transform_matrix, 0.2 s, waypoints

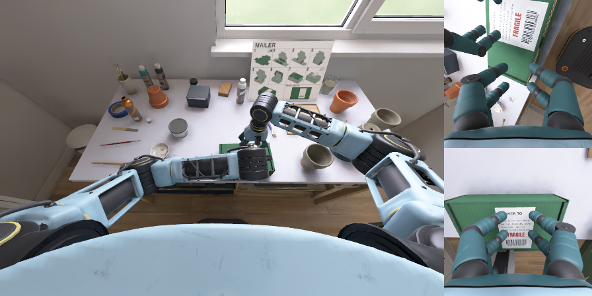R 447 -121 857, 1 0 -100, 3 -100 0, 33, tips 18 -25 131, 19 25 131, -19 26 131, -19 -26 132. L 352 -49 887, 42 8 -90, -88 -21 -43, 31, tips 18 24 131, 19 -23 131, -19 -23 131, -19 24 131. Base. Head 1 60. Camera 120 0 1395, 50 1 -86, 1 -100 0
right matrix: 0.999 0.033 0.011 0.447 0.033 -0.999 0.000 -0.121 0.011 0.001 -1.000 0.857; gripper: 0.033; thumb: 0.018 -0.025 0.131; index: 0.019 0.025 0.131; middle: -0.019 0.026 0.131; ring: -0.019 -0.026 0.132
left matrix: 0.227 -0.880 0.418 0.352 -0.974 -0.211 0.085 -0.049 0.013 -0.426 -0.905 0.887; gripper: 0.031; thumb: 0.018 0.024 0.131; index: 0.019 -0.023 0.131; middle: -0.019 -0.023 0.131; ring: -0.019 0.024 0.131
base: 0.000 0.000 0.000
head: 0.012 1.040

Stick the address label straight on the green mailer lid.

right matrix: 1.000 0.031 0.005 0.424 0.031 -1.000 -0.001 -0.121 0.005 0.001 -1.000 0.855; thumb: 0.019 -0.025 0.131; index: 0.019 0.024 0.131; ring: -0.019 -0.025 0.132
left matrix: 0.353 -0.853 0.385 0.359 -0.936 -0.323 0.141 0.003 0.004 -0.410 -0.912 0.890; index: 0.019 -0.023 0.130
